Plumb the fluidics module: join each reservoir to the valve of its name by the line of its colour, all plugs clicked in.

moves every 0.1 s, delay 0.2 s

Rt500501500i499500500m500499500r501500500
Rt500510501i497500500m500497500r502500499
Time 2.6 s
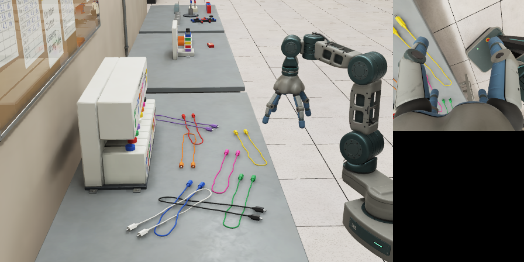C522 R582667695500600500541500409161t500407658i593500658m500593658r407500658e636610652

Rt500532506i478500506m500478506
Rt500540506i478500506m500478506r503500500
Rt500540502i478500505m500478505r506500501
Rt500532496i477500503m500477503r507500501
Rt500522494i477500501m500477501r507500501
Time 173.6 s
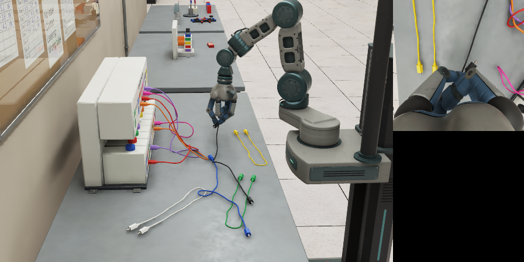C522 R523686730493599488412500548000t500507649i477500594m500522657r516500621e581577719

R496502500505520495500
R495503502508529493500
R494504502510535493500
R493505502512538494500
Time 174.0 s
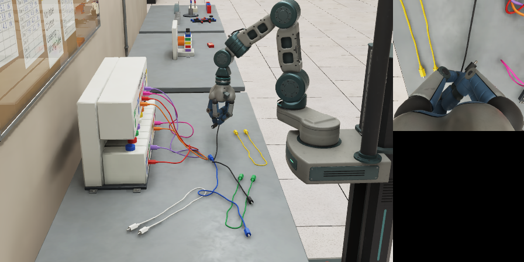C522 R522686730498600496430502571000t500507649i477500594m500522657r516500621e577577716

R494505502513540495500
R493505501514540496500
R493505501516539498500e472504487
R493506502517538500500e471505486
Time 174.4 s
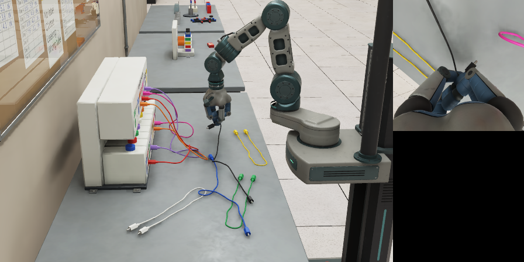C522 R519689732509599512481490598000t500507649i477500594m500522657r516500621e566577710

R493506502518538502500
R493505502519538504500
R493505501519536505500
R494506502519533506500
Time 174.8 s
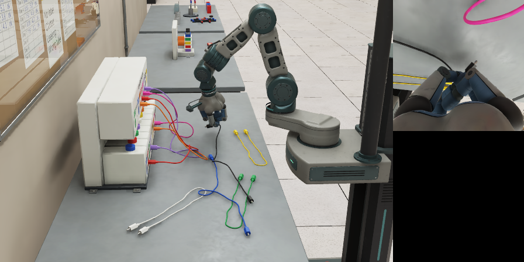C522 R516691733519594529536465587000t500508649i477500594m500522657r516500621e553580703

R496511501515525505500
R497514501511516504500
R499515501506508503500
R500514500
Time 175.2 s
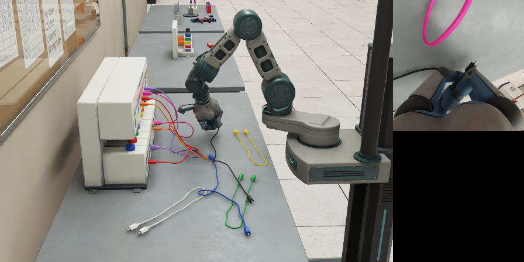C522 R515695734527587541567453557000t500508649i477500594m500522656r516500621e540584697

R500510499
R500505500
R500502500
hold
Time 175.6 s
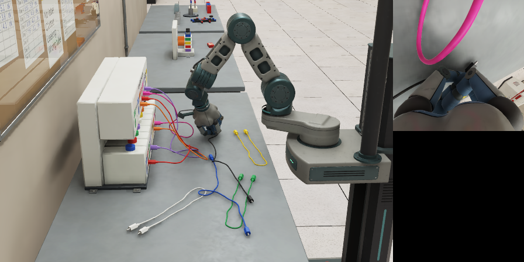C522 R515699734527587542569453555000t500508649i477500594m500522656r516500621e537586697

hold
Rt500502498m500506501
Rt500502496
Rm500506501
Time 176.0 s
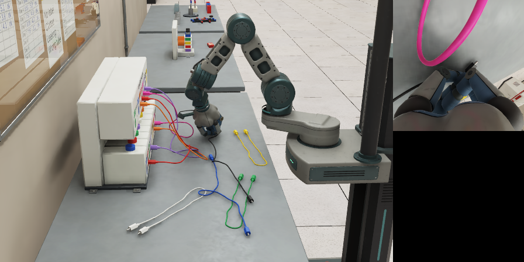C522 R515700734526587542569453555000t500508649i477500594m500523657r516500621e537586697

Rr508500484
hold
hold
hold
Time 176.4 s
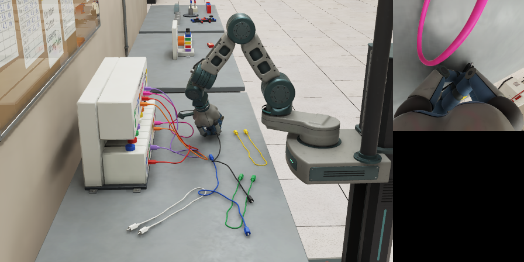C522 R515700734526587542569453555002t500507647i477500594m500528658r516500621e537586697

hold
hold
hold
Re497499496
Re494498491
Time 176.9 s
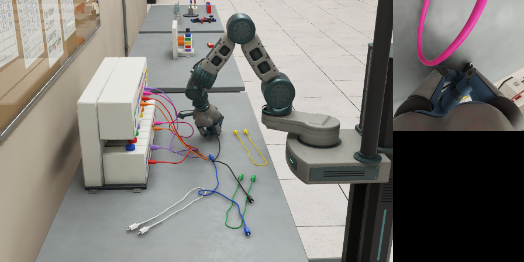C522 R515700734526587542569453555002t500507647i477500593m500529658r516500621e537586697

Re494499489
Re495500489
Re495500489
Re495500488
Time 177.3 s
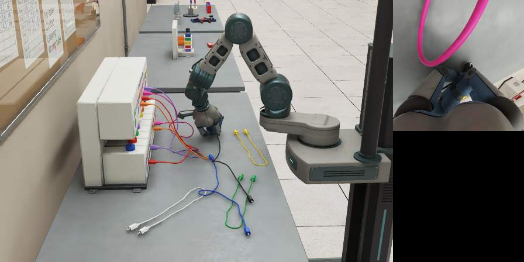C522 R515700734526587542569453555002t500507647i477500593m500529658r516500621e535585693

Re496501488
Re497502489
Re497503489
Re498503489
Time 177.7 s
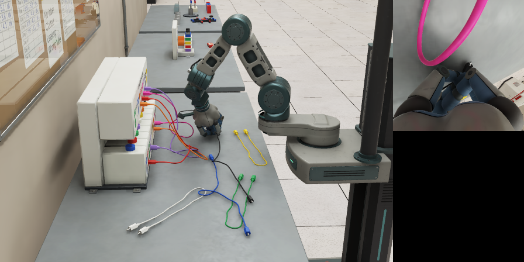C522 R515700734526587541569453555003t500507647i477500593m500529658r516500621e533586688

Re498504489
Re499504489
Re500505489
Re500506489
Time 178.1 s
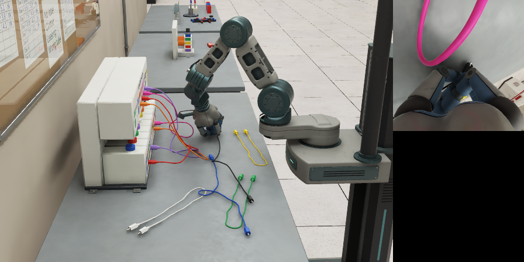C522 R515700734526587541569453555003t500507647i477500593m500529658r516500621e532587684

Re501506489
Re501507490
Re502508490
Re503509490
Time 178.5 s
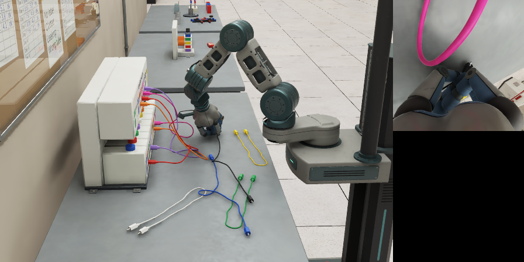C522 R515700734527587541569453555003t500507647i477500593m500529658r516500621e533590679

Re504509490
Re504510491
Re504509492
R500496500500499499500e505506492
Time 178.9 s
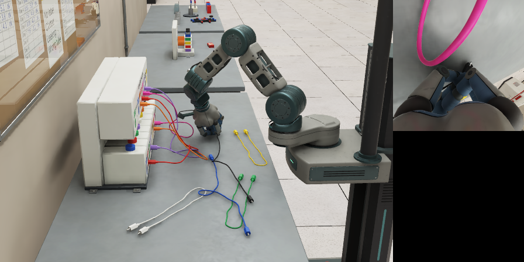C522 R515700734526587541569453555003t500507647i477500593m500529658r516500621e534593675

R501490500499497498500e506500494
R503480497499498500500
R505469494499500503500
R507469485497502507500
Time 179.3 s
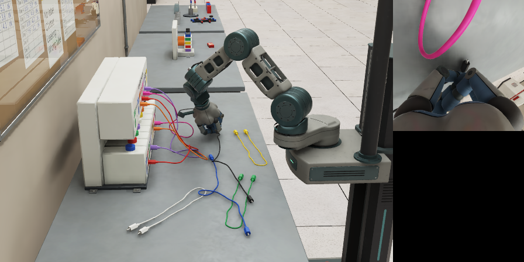C522 R515695734526587541567453557003t500507647i477500593m500529658r516500621e538593672

R508479474495503511500
R509487468494504514500
R509491465493504515500
R508492466492505515500
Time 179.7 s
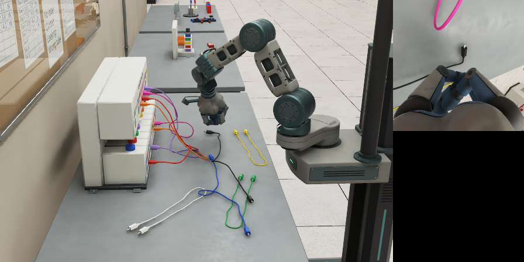C522 R518685724514593535575467557002t500507647i477500593m500529658r516500621e553584664

R508492467492505515500
R507494466491505514500
R506495466491505514500
R503498466491505514500
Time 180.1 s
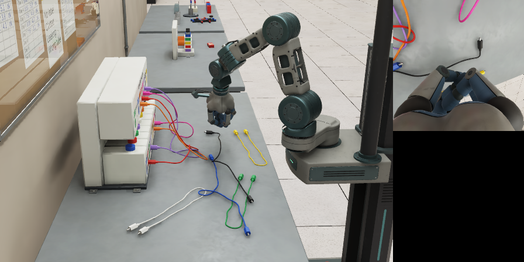C522 R521682708494597525584491554003t500507647i477500593m500529658r516500621e570578654

R501500466491504514500
R498502466490504514500
R496504467490505514500
R495505467490505514500e517501494
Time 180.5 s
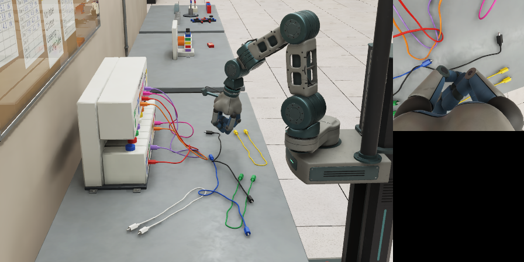C522 R521682693475596513587516547003t500507647i477500593m500529658r516500621e581576647

R495506466490504514500e517502498
R496506467490504513500e514502501
R494507469490504512500e511502503
R495509477492503509500e504503506
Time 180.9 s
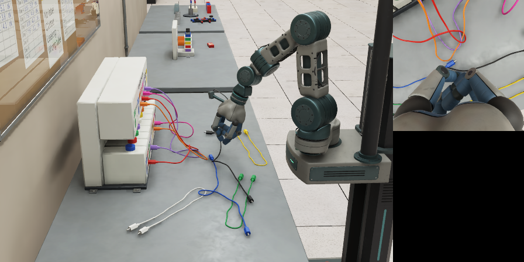C522 R518684678456590502584540537003t500507647i477500593m500529658r516500621e587577645

R496511489e497504509
R496510498
R498506500
R500503500
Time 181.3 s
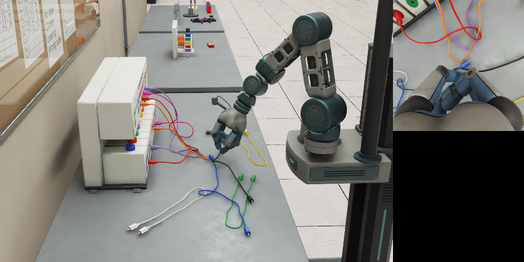C522 R515688672449586497581549532003t500507647i477500593m500529658r516500621e587578648

hold
hold
Rt500499501m500498500
Rt500479510m500490500
Rt500484504m500486497
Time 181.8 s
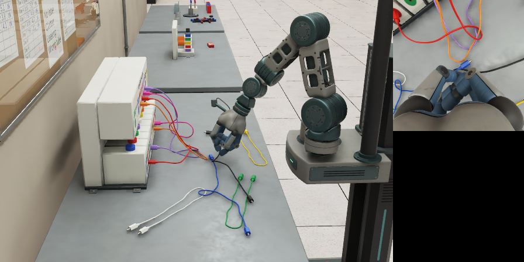C522 R516689672449586497581549532003t500507647i477500593m500529658r516500621e587578649

Rt500484503m500485496
Rt500483502m500484494
Rt500479505m500485494
Rt500477504m500486493
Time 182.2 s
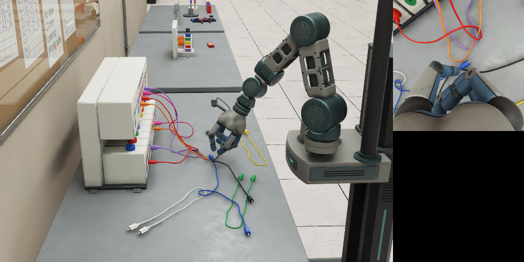C522 R516689672449586497581549532007t500489652i477500593m500515655r516500621e587578649

Rt500483502m500488494
hold
hold
hold
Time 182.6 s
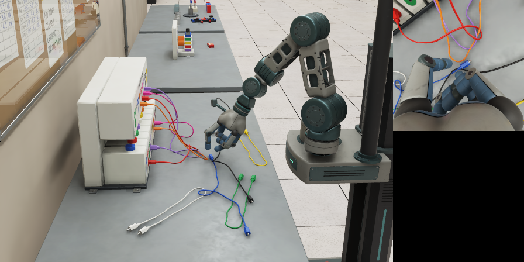C522 R516689672449586497581549532016t500464657i477500593m500499648r516500621e587578649

hold
R500502502500501498500i500500503r503500496
R500504505499503496500
R499507508499505492500
